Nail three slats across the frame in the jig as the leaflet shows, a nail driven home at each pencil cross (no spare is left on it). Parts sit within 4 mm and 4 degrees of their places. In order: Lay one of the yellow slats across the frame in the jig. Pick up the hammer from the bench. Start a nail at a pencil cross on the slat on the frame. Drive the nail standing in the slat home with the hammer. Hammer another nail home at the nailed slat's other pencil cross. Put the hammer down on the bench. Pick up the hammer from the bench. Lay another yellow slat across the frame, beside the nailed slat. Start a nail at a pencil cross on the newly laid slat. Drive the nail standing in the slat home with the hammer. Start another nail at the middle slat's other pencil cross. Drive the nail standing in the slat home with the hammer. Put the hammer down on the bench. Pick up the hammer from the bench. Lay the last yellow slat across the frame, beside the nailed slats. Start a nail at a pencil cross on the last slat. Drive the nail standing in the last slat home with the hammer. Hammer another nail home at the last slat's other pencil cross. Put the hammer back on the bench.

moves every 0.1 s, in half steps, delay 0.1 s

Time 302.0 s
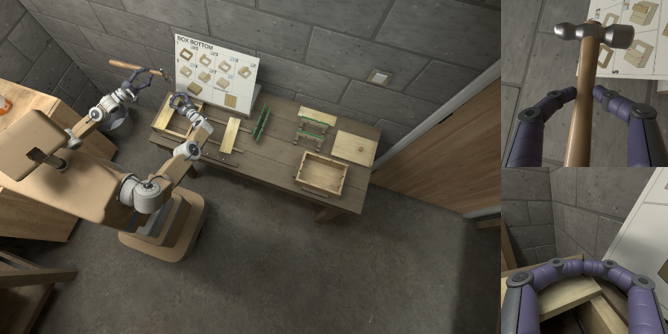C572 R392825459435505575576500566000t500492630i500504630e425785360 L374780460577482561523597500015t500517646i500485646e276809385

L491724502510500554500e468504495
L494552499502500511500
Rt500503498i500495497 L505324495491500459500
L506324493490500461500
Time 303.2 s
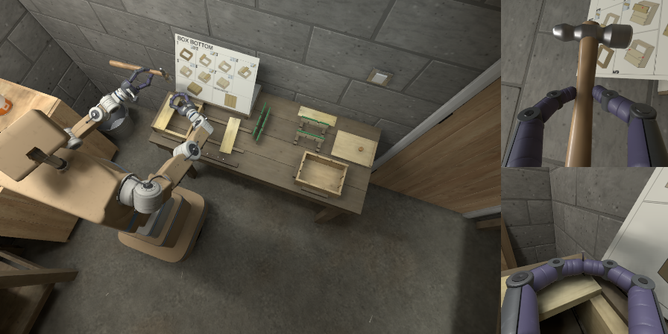C572 R392825459435505575576500566000t500492630i500504630e425785360 L374780460577482561523597500015t500516646i500484646e276809385

hold
hold
L495632503507500532500
L493724505512500554500
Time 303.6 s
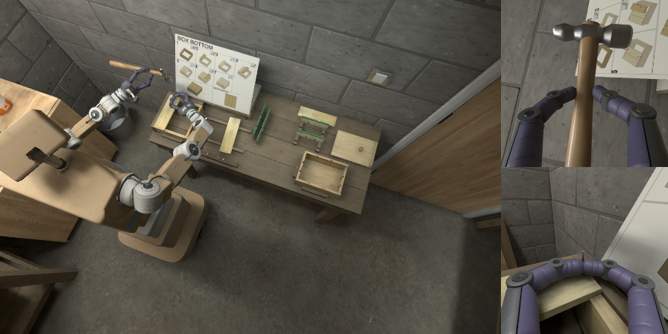C572 R392825459435505576576500565000t500492630i500504630e425785360 L374780460577482561522597500015t500516646i500484646e276809385

L494554499501500513500
L506326493491500459500e519490517
L506322493493500459500e522488519
L501430496498500483500
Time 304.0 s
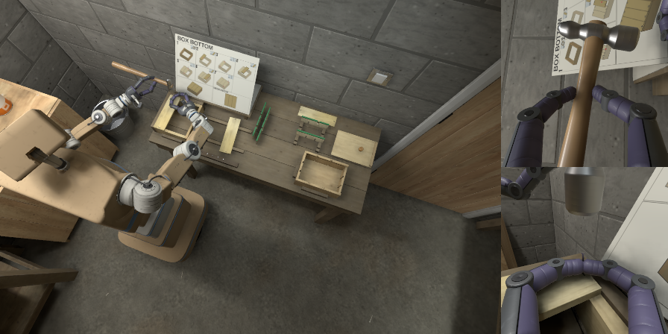C572 R392825459435505575576500565000t500492630i500504630e425785360 L374789460578487561516599502016t500516646i500484646e274809385

hold
L498496498
hold
hold
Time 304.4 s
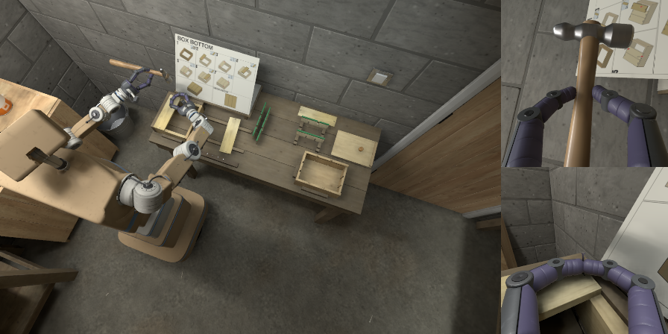C572 R392825459435505575576500565000t500492630i500504630e425785360 L374780460577482561522597501015t500516646i500484646e276808386

R497492493
hold
R497492493502500502500
R497490493
